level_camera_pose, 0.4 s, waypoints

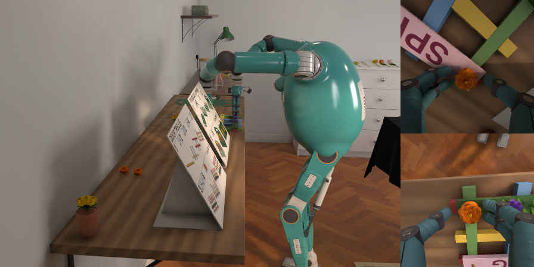R 204 541 2428, 0 100 2, -11 2 -99, 48, tips 0 -34 145, 12 31 146, -12 32 146. L 32 541 2169, 0 100 0, 51 0 -86, 49, tips 0 34 145, 12 -32 146, -12 -33 146. Base. Camera 582, 0 27 96, 100 -1 0
R551635857500600502489502401048t500500500i500500500m500500500 L508635792500600500551500414049t500500500i500500500m500500500 B500500500

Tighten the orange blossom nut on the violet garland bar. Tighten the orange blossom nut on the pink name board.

R551633857500600502489502401051t500499500i500504501m500502500 L508632792500600501551500414050t500501500m500499500
